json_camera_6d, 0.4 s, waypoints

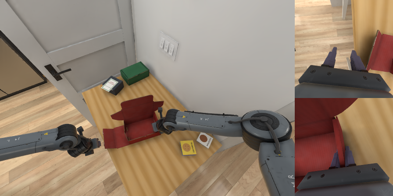R 64 178 792, -13 20 97, 95 -25 18, 13. L -311 280 706, -8 35 93, 95 -25 18, 45. Base. Head 4 55. Camera 770, 0 -58 -82
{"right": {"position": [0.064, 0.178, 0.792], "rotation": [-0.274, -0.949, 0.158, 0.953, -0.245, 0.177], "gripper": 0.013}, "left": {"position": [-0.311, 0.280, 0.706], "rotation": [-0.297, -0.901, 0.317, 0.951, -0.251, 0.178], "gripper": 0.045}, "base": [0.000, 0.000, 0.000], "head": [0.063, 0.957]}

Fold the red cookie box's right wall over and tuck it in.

{"right": {"position": [0.063, 0.179, 0.792], "rotation": [-0.273, -0.949, 0.155, 0.953, -0.245, 0.178], "gripper": 0.008}, "left": {"position": [-0.311, 0.281, 0.709], "rotation": [-0.294, -0.902, 0.316, 0.953, -0.251, 0.172], "gripper": 0.045}, "base": [0.000, 0.000, 0.000], "head": [0.061, 0.956]}
